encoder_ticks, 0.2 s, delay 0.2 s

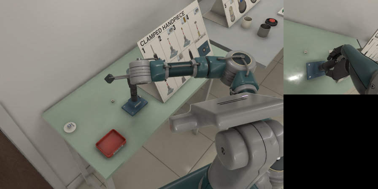R joints 90 30 -86 104 54 -92 86, 580 -29 117, 0 0 -100, 97 -24 0, 26, tips 15 27 124, 24 68 125, 6 67 125, -10 40 66, -21 39 59. Torso joints 642. Base. Camera -31 193 864, 59 -25 -77, -42 -91 -3
3072,2390,1065,3232,2658,1006,3029,26,15,27,124,24,68,125,6,67,125,-10,40,66,-21,39,59,642,0,0,2048

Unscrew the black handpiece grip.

3072,2390,1065,3232,2659,1006,3029,23,15,29,123,24,67,125,6,65,125,-10,40,66,-21,39,59,642,0,0,2048
